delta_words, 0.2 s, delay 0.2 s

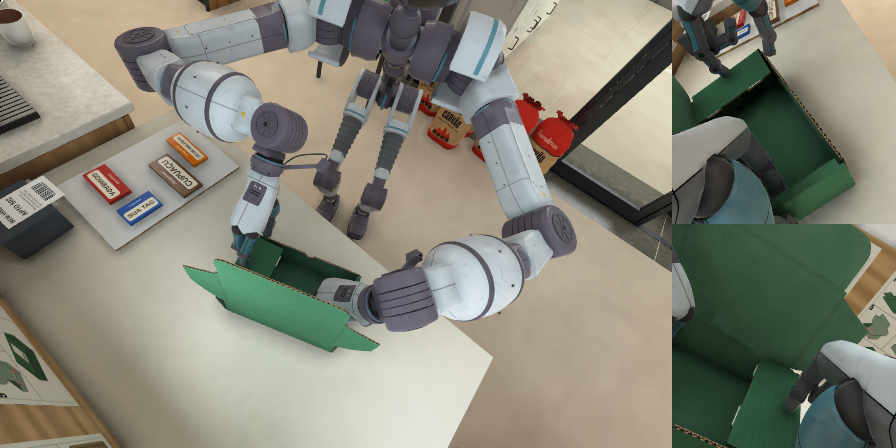R -68 652 316, -3 99 -14, -42 -14 -90, 43, tips 22 15 153, 22 103 155, 9 54 93. L 130 704 190, 21 97 -9, 91 -23 -34, 0, tips 22 -42 151, 27 -66 151, 9 -57 81. Base. Camera 740, 14 85 50, 99 -16 0

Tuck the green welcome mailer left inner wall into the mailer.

R left 1 down 11 near 1 tipaway 2 tipright 1 close 3t501501500i501496501m500500500 L right 3 down 3 near 2 tipaway 2 tipleft 5 open 1t504472489i502516493m500502498
